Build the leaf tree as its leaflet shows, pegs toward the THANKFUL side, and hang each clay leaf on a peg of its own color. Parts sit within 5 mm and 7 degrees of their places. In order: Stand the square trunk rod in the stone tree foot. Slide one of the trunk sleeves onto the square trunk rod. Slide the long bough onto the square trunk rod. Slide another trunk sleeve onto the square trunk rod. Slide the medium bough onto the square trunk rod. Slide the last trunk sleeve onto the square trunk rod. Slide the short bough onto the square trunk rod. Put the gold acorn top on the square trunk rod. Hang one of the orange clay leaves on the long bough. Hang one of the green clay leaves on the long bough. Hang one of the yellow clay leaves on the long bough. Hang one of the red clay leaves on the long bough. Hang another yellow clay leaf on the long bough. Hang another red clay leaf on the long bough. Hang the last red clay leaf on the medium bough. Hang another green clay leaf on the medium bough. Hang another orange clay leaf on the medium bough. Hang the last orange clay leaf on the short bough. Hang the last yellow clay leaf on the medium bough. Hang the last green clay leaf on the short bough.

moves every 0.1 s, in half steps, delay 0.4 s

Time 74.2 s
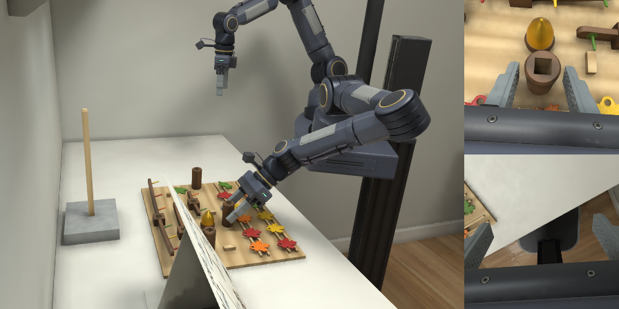C520 R495576613500600500513500599110e553487656 L502635496432571480472500596048e595551468

hold
hold
hold
hold
hold
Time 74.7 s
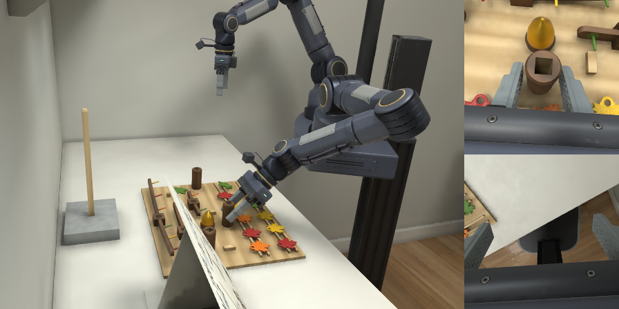C520 R495576613500600500513500599110e553487656 L502635496433571480471500596032e594551468

L501498502498500501490
L501494502
L501478502
L501456502
L493428504
L481412507
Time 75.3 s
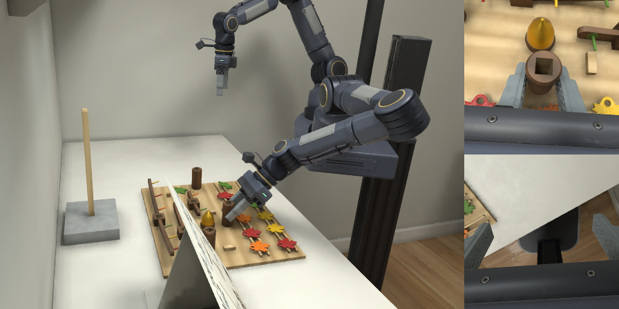C520 R495576613500600500513500599110e553487656 L502635496433571480471500596030e594551468

L457414513
L436422521
L423428524
L419430524e433442532
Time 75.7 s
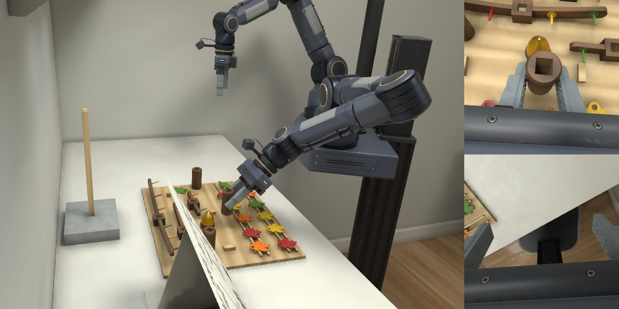C520 R495576613500600500513500599110e553487656 L501624497432571480471500596030e593541470

L420432521e438450533
L423432519e445452537
L421428516500498500500e450458538
L422430508e457468534
